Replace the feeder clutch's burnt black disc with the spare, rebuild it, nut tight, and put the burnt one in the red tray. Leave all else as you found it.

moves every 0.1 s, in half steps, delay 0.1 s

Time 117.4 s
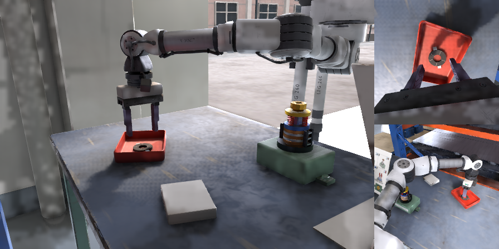C518 R471562435499600499415499447069e560501417

R548440517
R538458512
R526474508
R513488504
R504498501501500499500
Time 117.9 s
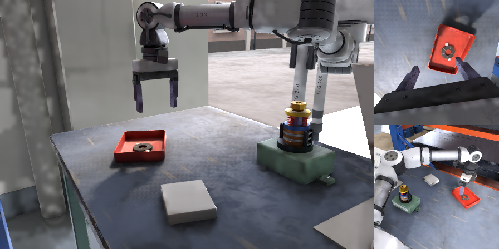C518 R480550439499600499415499447089e567495414

hold
hold
hold
hold
hold
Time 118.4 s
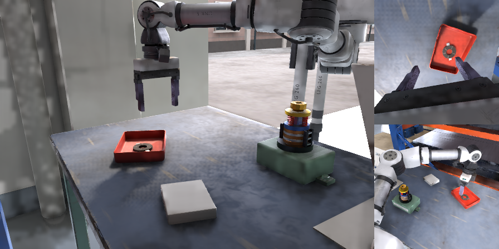C518 R480550439500600500415500447089e567495414

hold
hold
hold
hold
hold
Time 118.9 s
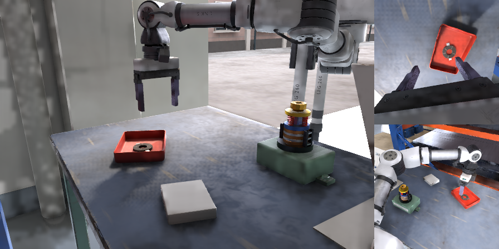C518 R480550439500600500415500447089e567495414

done
